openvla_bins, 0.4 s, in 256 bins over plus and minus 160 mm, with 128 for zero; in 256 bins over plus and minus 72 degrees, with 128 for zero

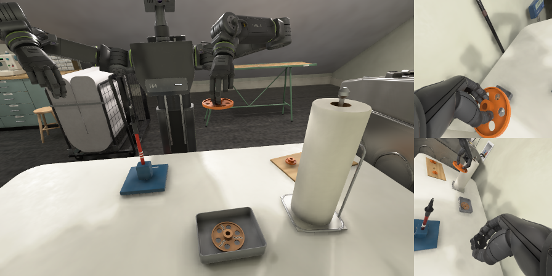R -400 -119 506, 3 89 45, 81 24 -54, 19, tips 13 23 105, 20 56 106, 5 53 105, -9 36 47, -18 35 43. L 30 -112 546, 4 89 45, 19 -45 87, 19, tips 13 -23 104, 20 -54 105, 5 -54 105, -9 -35 47, -18 -35 43. Base. Camera 487, -4 -89 -45

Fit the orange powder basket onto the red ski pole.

128 128 128 128 128 128 11 127 128 128 128 128 128 128 128 128 128 128 128 128 128 128 76 119 129 129 146 137 11 128 128 128 128 128 128 128 128 128 128 128 128 128 128 128 128 128 128
